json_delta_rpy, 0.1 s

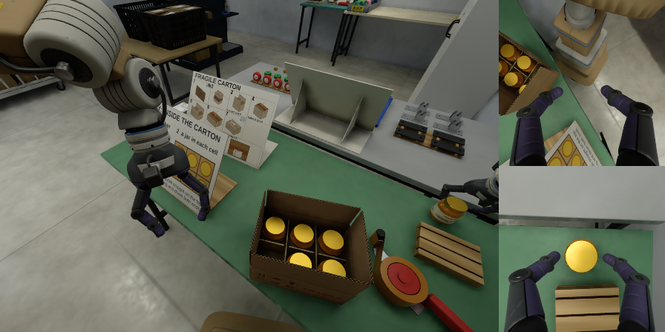R 551 -573 94, 37 -20 -91, -48 -88 0, 67, tips 0 -42 146, 0 41 146. L 265 167 282, -36 -23 -90, -54 84 0, 60, tips 0 38 146, 0 -38 147. Base. Camera 100 11 627, 68 11 -72, 16 -99 0

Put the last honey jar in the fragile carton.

{"right": {"position": {"x": -0.3, "y": 0.1, "z": -3.8}, "grip": 0.42, "thumb": {"thumb_x": 0.0, "thumb_y": 2.8, "thumb_z": -0.6}, "index": {"index_x": 0.0, "index_y": -2.6, "index_z": -0.6}}, "left": {"grip": 0.48}}
